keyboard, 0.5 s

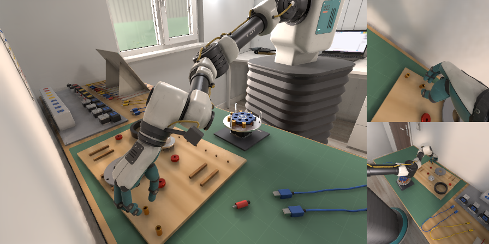R -118 340 275, 0 100 0, -76 0 -65, 24, tips 15 28 125, 24 66 126, 6 66 126, -10 40 66, -22 39 59. Base. Camera 387, -4 48 88, 100 9 0

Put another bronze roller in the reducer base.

> f13
